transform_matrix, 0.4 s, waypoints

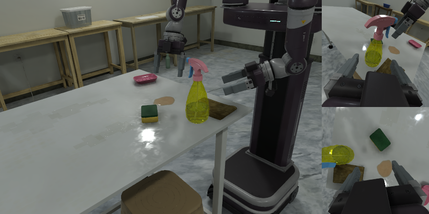R 531 -157 162, 29 8 -95, 40 -91 5, 94. L 467 80 150, 59 -73 -36, -78 -63 1, 94. Camera 1193 587 506, -57 -69 -45, -75 66 -5
right matrix: 0.867 0.404 0.292 0.531 0.400 -0.913 0.077 -0.157 0.298 0.050 -0.953 0.162; gripper: 0.094
left matrix: 0.236 -0.776 0.586 0.467 -0.272 -0.631 -0.726 0.080 0.933 0.012 -0.360 0.150; gripper: 0.094

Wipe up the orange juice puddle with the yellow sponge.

right matrix: 0.562 0.787 0.254 0.622 0.753 -0.614 0.237 -0.176 0.343 0.058 -0.938 0.120
left matrix: 0.235 -0.776 0.585 0.467 -0.270 -0.630 -0.728 0.081 0.934 0.013 -0.358 0.150
